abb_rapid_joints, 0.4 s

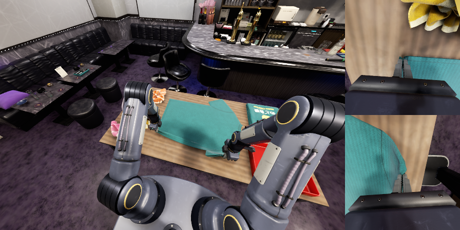R joints -13 42 -25 118 -10 20 86, 393 -237 97, 0 0 -100, -99 -12 0, 3. L joints -7 59 -27 91 8 30 74, 503 265 37, 0 -1 -100, 100 -2 0, 4. Torso joints 588. Base. Camera 49 19 818, 63 16 -76, 25 -97 0
T_ROB_R: MoveAbsJ [-12.5,41.8,-25.2,118.3,-10.2,20.4,86.3], vmax, fine, tool0;
T_ROB_R: g_MoveTo 3.1;
T_ROB_L: MoveAbsJ [-6.5,59.5,-27.5,91.0,8.0,30.0,74.3], vmax, fine, tool0;
T_ROB_L: g_MoveTo 3.5;
Set_torso [588.3];
Set_base [0.0,0.0,0.0];

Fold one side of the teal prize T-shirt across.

T_ROB_R: MoveAbsJ [-13.4,41.1,-24.7,109.0,-8.2,33.3,86.9], vmax, fine, tool0;
T_ROB_R: g_MoveTo 0.0;
T_ROB_L: MoveAbsJ [-7.2,60.3,-28.4,86.3,7.6,36.8,75.5], vmax, fine, tool0;
T_ROB_L: g_MoveTo 0.3;
